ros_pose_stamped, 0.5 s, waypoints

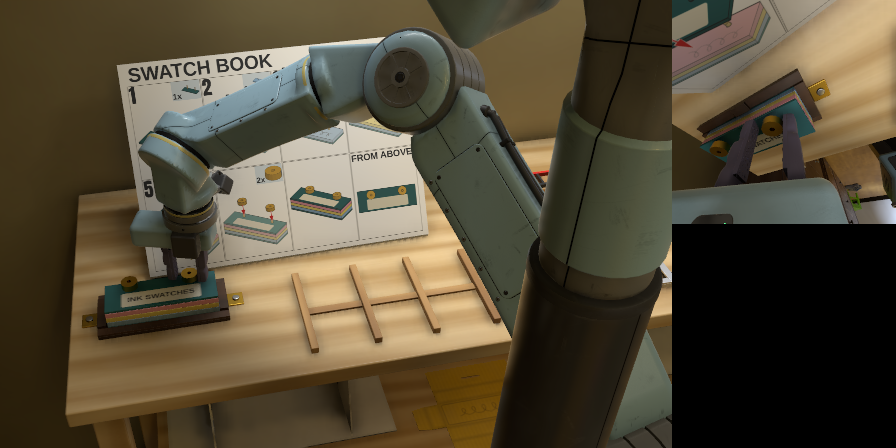R 555 344 52, 0 0 -100, -31 -95 0, 30. Base. Camera -272 338 763, 77 -17 -62, -22 -98 0
pose: {position: {x: 0.5554, y: 0.3440, z: 0.0524}, orientation: {x: -0.987, y: 0.159, z: -0.002, w: 0.001}}
gripper: {position: 0.0298}
base: {forward: 0.0000, left: 0.0000, turn_left: 0.000}

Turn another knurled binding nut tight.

pose: {position: {x: 0.5558, y: 0.3459, z: 0.0524}, orientation: {x: -0.987, y: 0.158, z: -0.001, w: 0.001}}
gripper: {position: 0.0138}
base: {forward: 0.0000, left: -0.0007, turn_left: 0.000}
